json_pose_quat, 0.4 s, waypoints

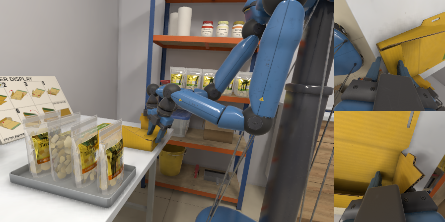R 554 -118 765, 2 0 -100, 38 -92 1, 48. L 465 89 805, 33 -16 -93, 83 -42 37, 47. Base. Camera 236 841 1092, 23 -95 -21, -97 -25 8
{"right": {"position": [0.554, -0.118, 0.765], "rotation": [0.004, 0.981, 0.194, 0.007], "gripper": 0.048}, "left": {"position": [0.465, 0.089, 0.805], "rotation": [0.158, 0.838, 0.513, 0.100], "gripper": 0.047}, "base": [0.000, 0.000, 0.000]}

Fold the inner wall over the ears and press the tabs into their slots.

{"right": {"position": [0.550, -0.119, 0.749], "rotation": [0.017, 0.979, 0.202, 0.001], "gripper": 0.045}, "left": {"position": [0.473, 0.075, 0.796], "rotation": [0.133, 0.751, 0.636, 0.114], "gripper": 0.045}}
